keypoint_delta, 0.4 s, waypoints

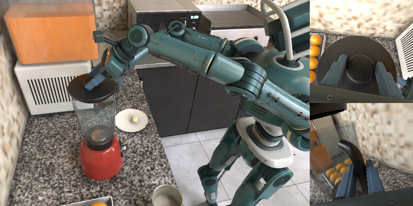R -200 544 697, -40 8 -91, -91 1 41, 18. L -172 408 599, -71 70 -4, -7 -1 100, 51. Camera 832, 4 63 77, 100 -6 0

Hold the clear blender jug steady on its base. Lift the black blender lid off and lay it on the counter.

R500500501485499506517499492 L626498492501500490499500509
